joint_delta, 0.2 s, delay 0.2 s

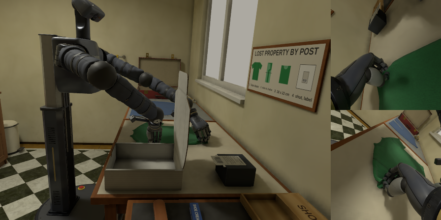R joints 79 51 -117 97 125 -35 -78, 433 -171 13, -1 5 -100, -8 100 5, 0, tips 16 46 118, 20 59 123, 4 60 122, -12 63 122, -28 65 109. L joints 69 -6 -97 27 101 -28 -48, 701 -76 14, 27 5 -96, -40 91 -6, 0, tips 16 -45 119, 20 -58 123, 4 -60 122, -13 -63 122, -27 -65 110. Torso joints 689. Base. Camera 495 -1186 442, 0 97 -23, 100 1 5

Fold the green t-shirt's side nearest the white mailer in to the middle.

R494493502494500502500500t503516493i500485496m500493500r500493500l500493500 L496500506492504496488501t502484494i500515496m500506499r500507500l500507500 B500500500
